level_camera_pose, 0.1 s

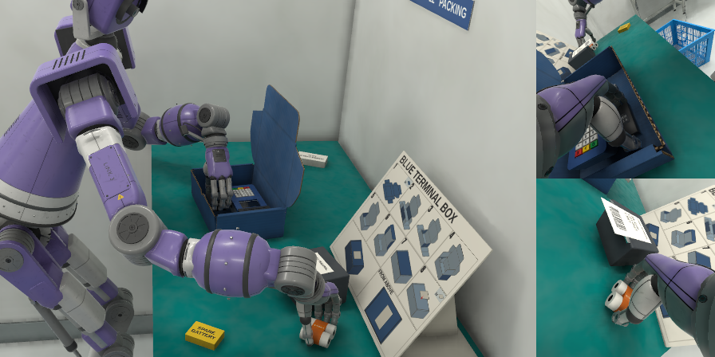R 146 805 959, 16 98 -7, 41 0 91, 53, tips 15 11 125, 21 79 126, 4 79 125, -13 79 122. L -100 799 1461, -5 100 -1, -33 0 95, 72, tips 15 -4 125, 21 -90 126, 4 -91 126, -13 -91 122. Base. Camera 1646, 3 45 89, 100 -6 0
R537701490516598493541500591053t500500500i500500500m500500500r500500500 L475700615495600499467500595072t500500500i500500500m500500500r500500500 B500500500

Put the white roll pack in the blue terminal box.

R537701490516598493541500591038t499503500i500499500m500498500r500499500
